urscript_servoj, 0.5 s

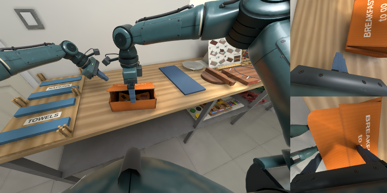R joints 119 8 -112 83 122 -80 -24, 455 10 143, -1 -2 -100, 100 0 -1, 110. L joints 101 35 -107 62 129 -62 -75, 630 169 109, 19 -52 -83, -98 -1 -22, 0. Torso joints 302. Base. Camera 113 -9 416, 74 -8 -67, -11 -99 0
servoj([2.0792, 0.1316, -1.9484, 1.4490, 2.1257, -1.3881, -0.4144]) # right
rq_move(0) # right
servoj([1.7710, 0.6028, -1.8751, 1.0872, 2.2563, -1.0804, -1.3110]) # left
rq_move(255) # left
set_torso([0.302])
set_base([0.000, 0.000, 0.0000])

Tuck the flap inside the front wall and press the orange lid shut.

servoj([2.0160, 0.1291, -1.9704, 1.4644, 2.1030, -1.3460, -0.4038]) # right
servoj([1.6567, 0.3102, -1.8547, 0.8831, 2.3214, -1.0540, -1.2357]) # left
rq_move(254) # left
set_base([0.000, 0.000, 0.0001])
